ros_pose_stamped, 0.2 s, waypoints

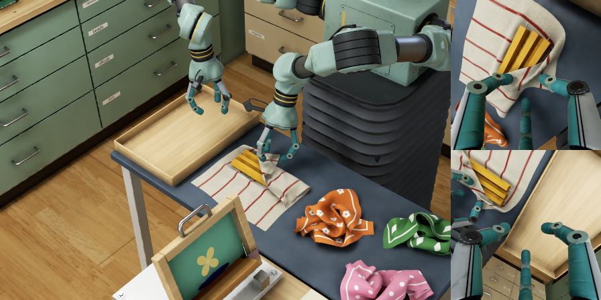R 434 -249 130, 0 17 -98, 0 -98 -17, 60, tips 0 -38 147, 32 19 147, -33 19 147. L 411 -67 45, 34 0 -94, -48 -86 -17, 50, tips 0 33 146, 29 -16 146, -29 -16 146. Base. Camera 1498 855 1324, -53 -53 -66, -68 73 -5
right_pose: {position: {x: 0.4335, y: -0.2494, z: 0.1298}, orientation: {x: -0.996, y: 0.000, z: 0.002, w: 0.087}}
right_gripper: {position: 0.0596}
right_thumb: {thumb_x: 0.0000, thumb_y: -0.0379, thumb_z: 0.1465}
right_index: {index_x: 0.0325, index_y: 0.0190, index_z: 0.1467}
right_middle: {middle_x: -0.0330, middle_y: 0.0187, middle_z: 0.1468}
left_pose: {position: {x: 0.4111, y: -0.0668, z: 0.0445}, orientation: {x: -0.950, y: 0.259, z: -0.169, w: 0.045}}
left_gripper: {position: 0.0501}
left_thumb: {thumb_x: 0.0000, thumb_y: 0.0333, thumb_z: 0.1464}
left_index: {index_x: 0.0287, index_y: -0.0162, index_z: 0.1464}
left_middle: {middle_x: -0.0286, middle_y: -0.0162, middle_z: 0.1464}
base: {forward: 0.0000, left: 0.0000, turn_left: 0.000}

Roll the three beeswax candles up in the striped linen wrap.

right_pose: {position: {x: 0.4334, y: -0.2492, z: 0.1299}, orientation: {x: -0.996, y: 0.000, z: 0.002, w: 0.087}}
right_gripper: {position: 0.0597}
right_thumb: {thumb_x: 0.0000, thumb_y: -0.0380, thumb_z: 0.1465}
right_index: {index_x: 0.0325, index_y: 0.0188, index_z: 0.1466}
right_middle: {middle_x: -0.0326, middle_y: 0.0187, middle_z: 0.1467}
left_pose: {position: {x: 0.4108, y: -0.0674, z: 0.0367}, orientation: {x: -0.951, y: 0.256, z: -0.166, w: 0.046}}
left_thumb: {thumb_x: 0.0000, thumb_y: 0.0330, thumb_z: 0.1463}
left_index: {index_x: 0.0289, index_y: -0.0162, index_z: 0.1464}
left_middle: {middle_x: -0.0282, middle_y: -0.0158, middle_z: 0.1463}
